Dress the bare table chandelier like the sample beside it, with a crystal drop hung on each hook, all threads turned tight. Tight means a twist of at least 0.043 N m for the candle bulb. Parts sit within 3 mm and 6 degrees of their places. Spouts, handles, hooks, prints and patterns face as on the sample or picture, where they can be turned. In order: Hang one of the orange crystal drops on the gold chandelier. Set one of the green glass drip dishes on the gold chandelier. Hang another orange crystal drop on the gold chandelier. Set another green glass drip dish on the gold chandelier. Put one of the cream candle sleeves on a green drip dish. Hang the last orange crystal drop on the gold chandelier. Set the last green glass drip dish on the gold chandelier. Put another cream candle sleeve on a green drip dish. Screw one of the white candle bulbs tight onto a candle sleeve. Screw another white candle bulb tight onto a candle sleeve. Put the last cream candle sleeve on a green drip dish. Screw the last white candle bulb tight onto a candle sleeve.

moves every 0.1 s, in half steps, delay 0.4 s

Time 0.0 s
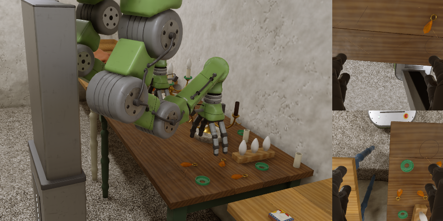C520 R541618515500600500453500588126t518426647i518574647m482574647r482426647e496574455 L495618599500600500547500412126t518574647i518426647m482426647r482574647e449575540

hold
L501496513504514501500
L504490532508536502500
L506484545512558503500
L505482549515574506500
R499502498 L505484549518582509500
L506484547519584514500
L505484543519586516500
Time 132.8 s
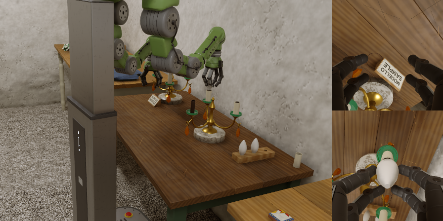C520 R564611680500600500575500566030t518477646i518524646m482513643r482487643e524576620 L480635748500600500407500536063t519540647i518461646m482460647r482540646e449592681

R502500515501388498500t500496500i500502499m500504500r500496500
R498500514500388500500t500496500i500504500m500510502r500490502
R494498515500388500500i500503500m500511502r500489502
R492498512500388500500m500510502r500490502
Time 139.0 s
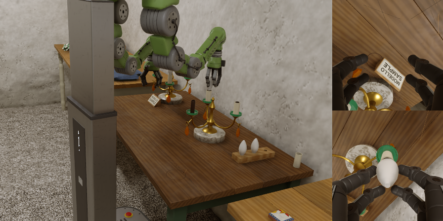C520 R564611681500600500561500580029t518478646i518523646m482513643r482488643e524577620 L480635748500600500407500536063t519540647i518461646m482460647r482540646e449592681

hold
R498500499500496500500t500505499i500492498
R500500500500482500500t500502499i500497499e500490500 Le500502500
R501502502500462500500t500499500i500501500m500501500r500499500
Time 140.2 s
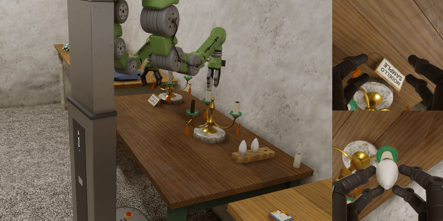C520 R565612683500600500509500600035t518474646i518526646m482516643r482485643e525572622 L480635748500600500407500536063t519540647i518461646m482460647r482540646e449592681

R485500508500388500500m500503501r500497501
R484500506500388500500r500498501
R481500501500388500500
R482500499500388500500
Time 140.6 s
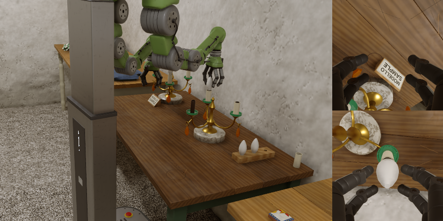C520 R564612687500600500431500573042t518471646i518529646m482527646r482474645e524568623 L480635748500600500407500536063t519540647i518461646m482460647r482540646e449592681

R483500495500388500500
R482500491500388500500
R485500487502388501500
R487500486500388500500
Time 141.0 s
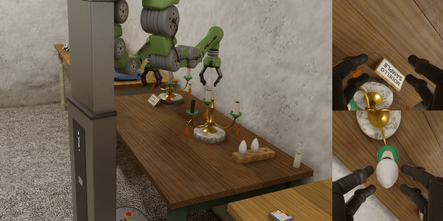C520 R560612688500600500401500486042t518471646i518529646m482528646r482471646e522565623 L480635748500600500407500536063t519540647i518461646m482460647r482540646e449592681

R490500483500388500500
R493500481500388500500
R497500481500388500500
R501498482500388500500e495474482 Le500502500
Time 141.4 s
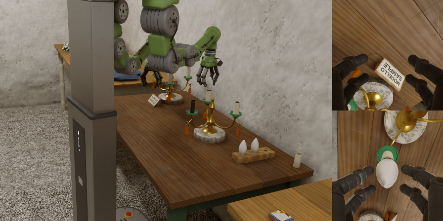C520 R557612686500600500436500423042t518471646i518529646m482528646r482471647e519563620 L480635748500600500407500536063t519540647i518461646m482460647r482540646e449592681

R505500481500388500500e498476485 Le500504500
R507500483500390500500e499494487
R508500486500402500500e502506492
R509500490500420500500
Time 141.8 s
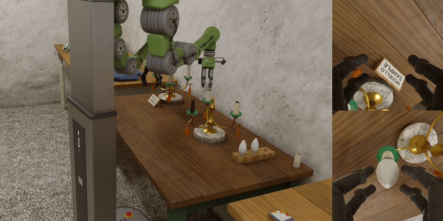C520 R556612683500600500515500401042t518471646i518529646m482528646r482471647e518559616 L480635748500600500407500536063t519540647i518461646m482460647r482540646e449593681

R506500493500452500500
hold
hold
hold
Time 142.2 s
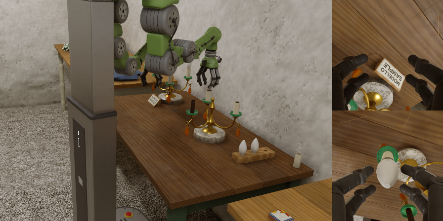C520 R558612680500600500580500439042t518471646i518529646m482528646r482471647e518558614 L480635748500600500407500536063t519540647i518461646m482460647r482540646e449593681

Rt500505500i500495500m500495500r500505500
Rt500510500i500489500m500490500r500511500
Rt500502500i500496499m500496499r500504499
Rt500505499i500491498m500491498r500509498
Rt500506498i500491497m500492497r500508497
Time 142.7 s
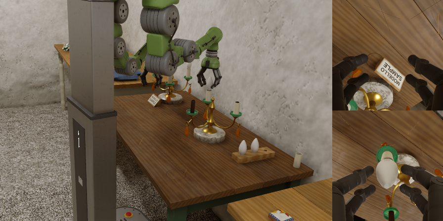C520 R559612680500600500587500451042t518471646i518529646m482528646r482471647e518557614 L480635748500600500407500536063t519540647i518461646m482460647r482540646e449593681

Rt500508498i500489498m500491498r500509498
R496500499500512500500t500508498i500490497r500507498
R493500502500536500500i500489497m500496499
R491500504500560500500t500508498
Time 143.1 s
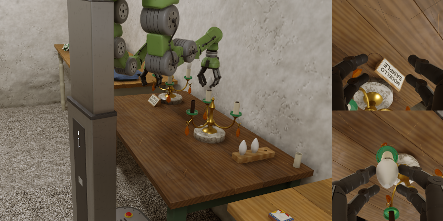C520 R559612680500600500587500451030t518477646i518523646m482518645r482482645e518557614 L480635748500600500407500536063t519540647i518461646m482460647r482540646e449593681

R490500507500580500500r500501500
R491502510500592500500
R493500510500594500500
R494500513500594500500
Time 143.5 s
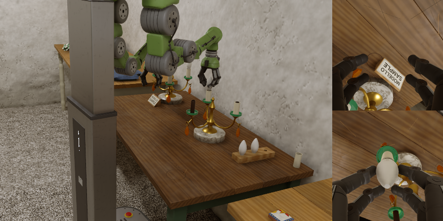C520 R558612680500600500577500436029t518478646i518523646m482512643r482488643e518559615 L480635748500600500407500536063t519540647i518461646m482460647r482540646e449593681

R496502513500596500500
R501500513501596498500
R503500511500596500500
R505502512502596501500
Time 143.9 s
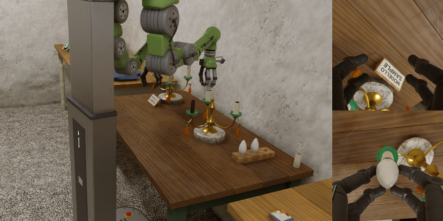C520 R556612683500600500520500402029t518477646i518522646m482512643r482489643e519562617 L480635748500600500407500536063t519540647i518461646m482460647r482540646e449593681

R507502510500594500500
R509500507500594500500
R511502505500594500500
R512502503500596500500
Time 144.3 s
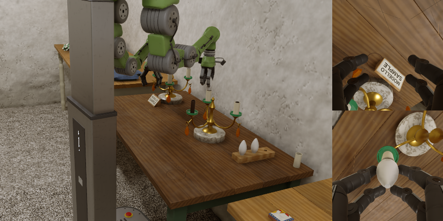C520 R557612686500600500442500418029t518478646i518523646m482512643r482489643e520565620 L480635748500600500407500536063t519540647i518461646m482460647r482540646e449593681

R512500501500596500500
R513500499500596500500
R514502496501594498500
R512500493501594498500
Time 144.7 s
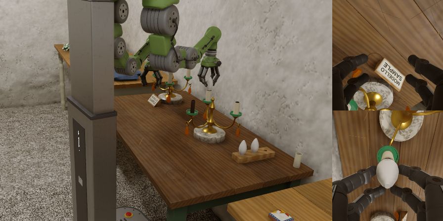C520 R560612688500600500403500476029t518478646i518523646m482512643r482489643e522567623 L480635748500600500407500536063t519540647i518461646m482460647r482540646e449593681

R511500491502596501500
R509502490502596501500
R508502488500594500500
R506500485500594500500
